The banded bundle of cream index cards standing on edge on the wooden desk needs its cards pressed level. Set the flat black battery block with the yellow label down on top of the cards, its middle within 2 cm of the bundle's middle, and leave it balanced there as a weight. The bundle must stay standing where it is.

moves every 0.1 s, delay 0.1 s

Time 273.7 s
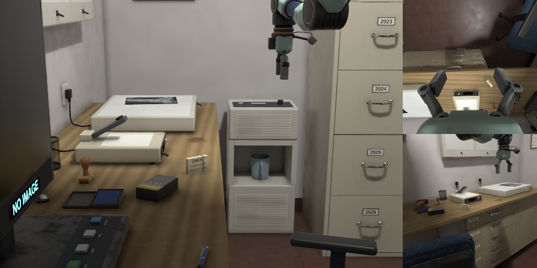C514 R566557678500600500499500400096e581504603

hold
B504500503
B514500510
B528499519
B541499528
B552499535
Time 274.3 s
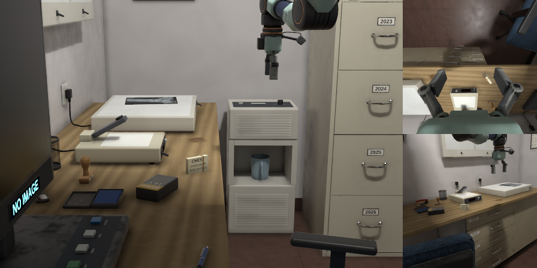C514 R549557677500600500504500400096e568504602

B559500540
B562500542
B561500542
B557500539
B550500534
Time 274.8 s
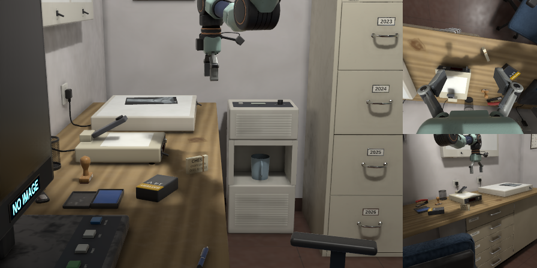C514 R495557667500600500520500402096e529504598

B541499528
B527499519
B514500510
hold
hold
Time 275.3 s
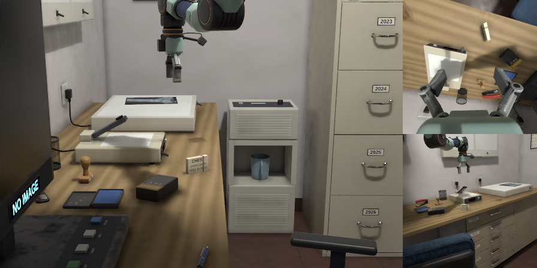C514 R479557662500600500525500403096e513504594

hold
hold
hold
R499505492500499500500
R498511483500497500500
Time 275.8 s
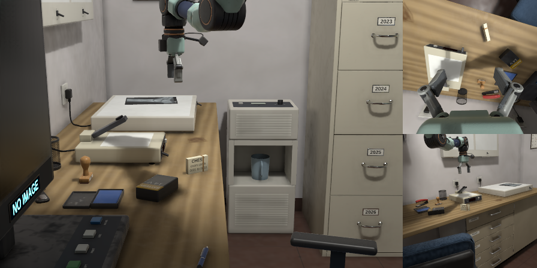C514 R479559660500600500526500403096e514504593

R496519471500493500500
R495522465500488500500
R495526459500485500500
R495527458500483500500
R494528457499483500500
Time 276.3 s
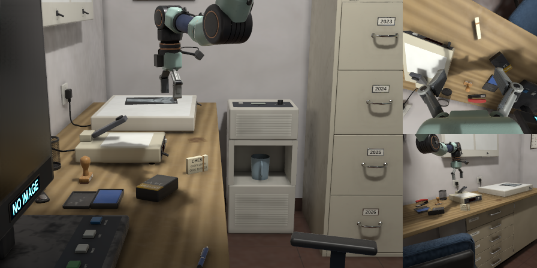C514 R477570642500600500546500411096e517513577

R494528457499483500500
R494528457500483500500
R495528458500483501500
R494529459500483501500
R495530459500483500500
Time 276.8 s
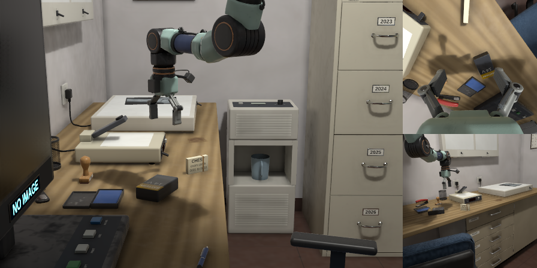C514 R473585620500600500572500430096e523518562

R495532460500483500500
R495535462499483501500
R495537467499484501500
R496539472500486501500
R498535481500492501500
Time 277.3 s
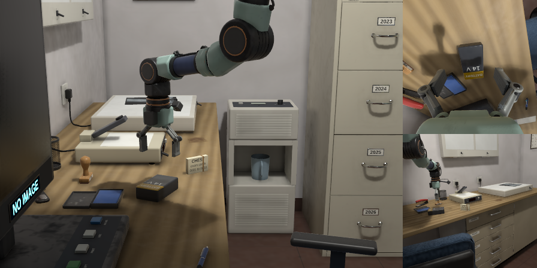C514 R471604601500600500589500455096e526519556

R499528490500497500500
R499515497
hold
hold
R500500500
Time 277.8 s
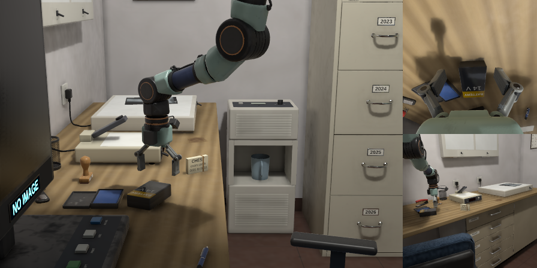C514 R470612598501600500590500457096e524519557

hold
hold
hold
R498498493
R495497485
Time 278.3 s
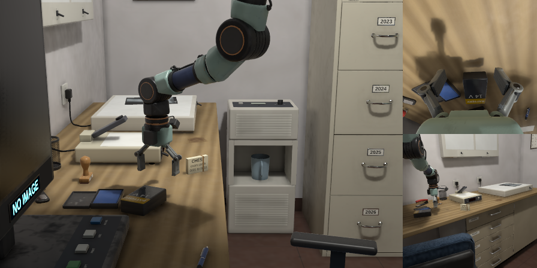C514 R470612597500600500590500457096e525519556

R492498475
R489498468
R489501463
R489504463
R490505468
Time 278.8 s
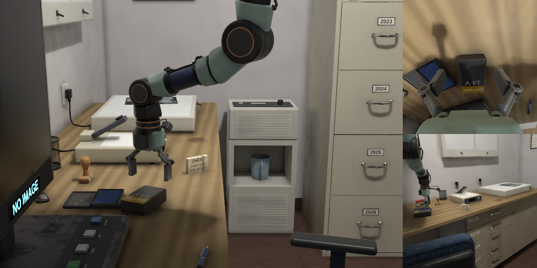C514 R465612580501600501590500457096e527519552

R493505476
R496504487
hold
hold
hold
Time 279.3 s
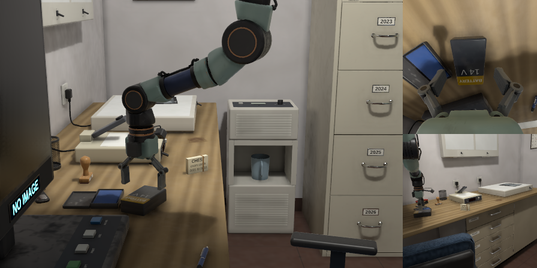C514 R463613574501600500590500457096e526519551

R500505500
R500511500
R500516500500499501500
R500518500
R500516500
